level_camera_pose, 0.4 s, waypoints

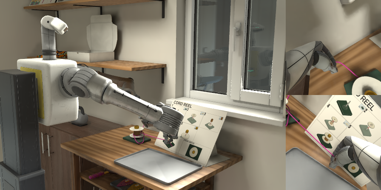R 142 602 1723, -1 100 0, 66 1 75, 0, tips 19 45 123, 20 55 123, 7 48 67, -11 47 60. L 1 565 2104, 5 100 -6, -71 -1 -71, 0, tips 19 -45 123, 20 -56 124, 7 -49 68, -11 -47 60. Base. Camera 673, 0 19 98, 100 1 0
R535651681499600500566501575000t500500500i500500500m500500500r500500500 L500641776505600494429499429000t500500500i500500500m500500500r500500500 B500500500

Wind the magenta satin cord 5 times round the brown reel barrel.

R537651678t502515494i503487492 Lt502486493i503514492r500501500
